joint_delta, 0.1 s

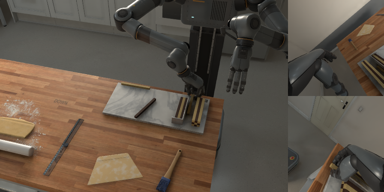R joints 60 52 -70 114 85 -53 -22, 481 -1 948, 0 -5 -100, 0 100 -5, 19, tips 17 29 123, 25 65 125, 6 64 124, -13 41 66. L joints 52 49 -31 115 47 -98 53, 605 155 1171, 0 0 -100, -100 0 0, 96, tips 17 13 122, 29 -106 123, 6 -107 125, -18 -107 121. Torso joints 718. Base. Camera 1592 79 1979, -69 -20 -69, -27 96 -2

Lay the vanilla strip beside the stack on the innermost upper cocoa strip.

R500499500498500500499492t500504500i499493499m500497500r500500500 L500500500499500500500500 B500500500
